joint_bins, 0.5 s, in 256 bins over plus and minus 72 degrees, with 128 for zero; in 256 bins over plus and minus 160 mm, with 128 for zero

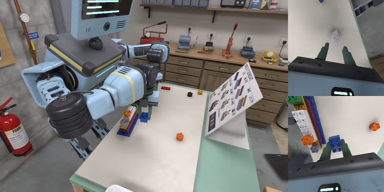R joints 130 38 -88 113 -79 95 -26, 448 -144 114, 1 -1 -100, 98 21 1, 31. L joints 123 37 -82 123 -81 97 -47, 396 124 96, 0 0 -100, -72 69 0, 44. Torso joints 383. Base. Camera 648 -690 571, -30 80 -52, 93 37 3

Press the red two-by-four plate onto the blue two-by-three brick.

134 114 133 146 138 125 169 0 123 160 128 131 123 129 63 103 128 128 128 128
